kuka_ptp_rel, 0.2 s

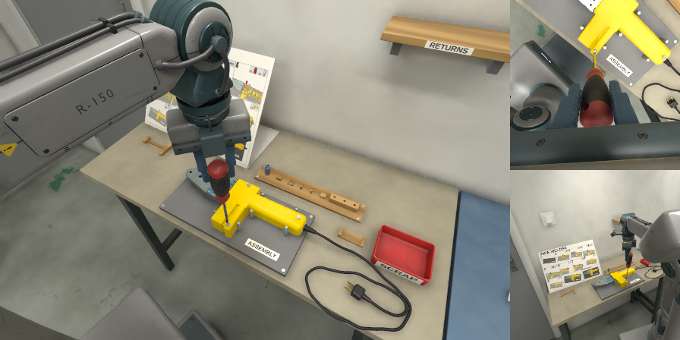R joints 43 -14 43 97 10 94 123, 373 68 225, -1 0 -100, 83 -56 0, 32. Torso joints 253. Camera 192 -193 567, 49 46 -74, 67 -74 -3

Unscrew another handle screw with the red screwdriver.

PTP_REL {A1 -0.14, A2 -0.20, A3 -0.42, A4 0.14, A5 0.30, A6 0.04, A7 0.05}
GRIP(23.0)
